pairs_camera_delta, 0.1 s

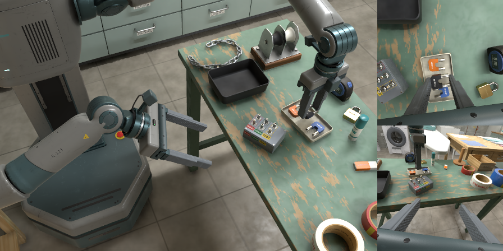R 36 48 939, 84 28 47, 7 80 -60, 100. L 353 -47 1104, 0 60 80, 86 -42 31, 44. Camera 905, 0 -60 -80

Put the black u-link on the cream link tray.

L: position x=+0 y=+3 z=+3 rotation rx=-0.5 ry=-0.1 rz=+0.0 grip=-10
